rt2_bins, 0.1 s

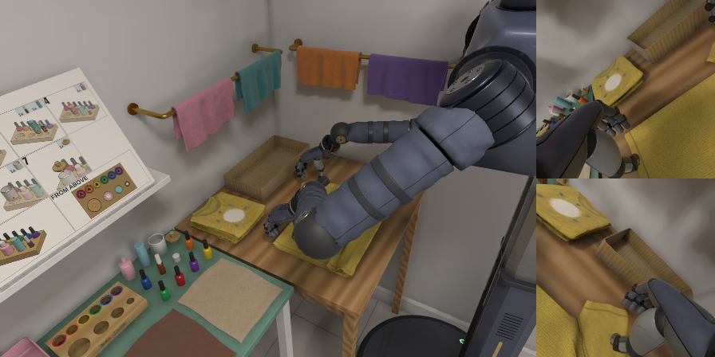R 546 -212 57, 1 0 -100, 100 6 1, 46, tips 15 16 124, 21 77 125, 4 77 125, -13 78 122, -27 80 109. L 503 83 58, 0 0 -100, -100 10 0, 42, tips 15 -18 124, 21 -75 125, 4 -76 125, -13 -76 122, -28 -78 109. Base. Camera 95 819 858, 43 -70 -58, -88 -47 -8

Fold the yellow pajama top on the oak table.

0 133 126 122 128 127 128 132 128 128 128 128 128 128 128 128 128 128 128 128 128 128 128 133 126 123 128 128 128 141 128 128 128 128 128 128 128 128 128 128 128 128 128 128 128 128 128 128
